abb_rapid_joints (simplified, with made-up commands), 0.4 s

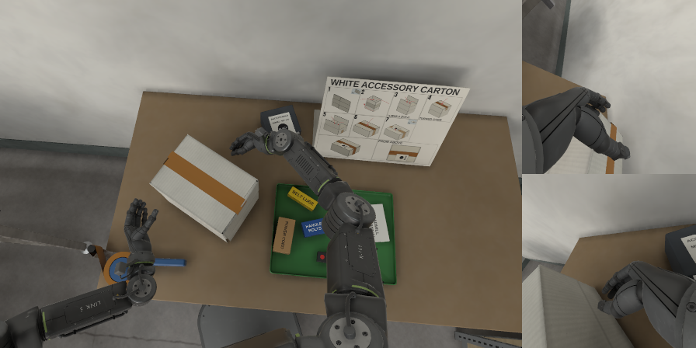R joints 45 29 -57 48 110 -40 25, 618 -148 132, -10 90 -42, 86 -13 -49, 12, tips 13 27 105, 18 51 105, 3 51 105, -11 52 102, -23 54 92. L joints 51 48 -109 118 -48 -76 -128, 475 120 261, 74 -64 19, -64 -61 46, 70, tips 13 2 105, 17 -80 106, 3 -81 105, -11 -81 102, -23 -81 89. Torso joints 849. Base. Camera 211 -116 1066, 31 -9 -95, -30 -95 0
T_ROB_R: MoveAbsJ [44.7,29.4,-57.4,48.3,109.6,-40.3,25.4], v10, fine, tool0;
T_ROB_R: g_MoveTo 11.5;
T_ROB_R: Set_thumb [12.5,27.3,104.7];
T_ROB_R: Set_index [17.5,51.4,105.2];
T_ROB_R: Set_middle [3.2,51.4,105.2];
T_ROB_R: Set_ring [-10.7,52.1,102.2];
T_ROB_R: Set_little [-23.4,53.9,91.8];
T_ROB_L: MoveAbsJ [51.4,48.4,-108.6,118.5,-48.3,-76.1,-127.7], v10, fine, tool0;
T_ROB_L: g_MoveTo 69.9;
T_ROB_L: Set_thumb [12.6,2.0,104.5];
T_ROB_L: Set_index [17.2,-80.5,105.6];
T_ROB_L: Set_middle [3.3,-80.5,105.2];
T_ROB_L: Set_ring [-10.9,-80.7,102.5];
T_ROB_L: Set_little [-23.0,-81.4,89.2];
Set_torso [849.3];
Set_base [0.0,0.0,0.0];

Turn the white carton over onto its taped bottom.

T_ROB_R: MoveAbsJ [44.7,29.2,-57.3,48.1,109.7,-40.4,25.2], v10, fine, tool0;
T_ROB_R: g_MoveTo 12.1;
T_ROB_R: Set_thumb [12.6,27.0,104.8];
T_ROB_R: Set_index [17.5,51.5,105.4];
T_ROB_R: Set_middle [3.2,52.1,105.2];
T_ROB_R: Set_ring [-10.7,52.0,102.2];
T_ROB_R: Set_little [-23.2,54.7,91.8];
T_ROB_L: MoveAbsJ [31.4,36.6,-100.1,90.8,-80.7,-77.5,-148.3], v300, fine, tool0;
T_ROB_L: g_MoveTo 69.7;
T_ROB_L: Set_index [17.2,-80.6,105.6];
T_ROB_L: Set_middle [3.4,-81.1,105.1];
T_ROB_L: Set_ring [-10.9,-80.3,102.5];
T_ROB_L: Set_little [-22.9,-81.7,88.8];
